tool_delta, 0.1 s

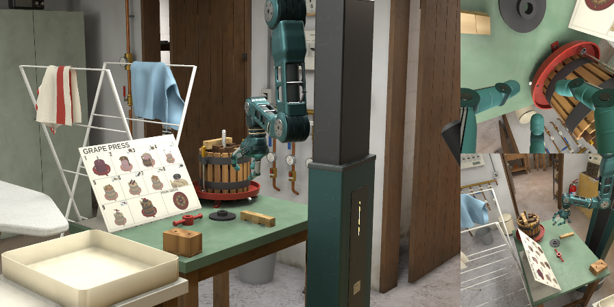R 58 457 2219, -22 82 53, -34 -57 74, 50, tips 0 -33 152, 29 17 152, -29 17 153. Base. Camera 621, 0 18 98, 100 0 0

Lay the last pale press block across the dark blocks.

R501465501510503467499t500500500i501500500m500500500 B500500500
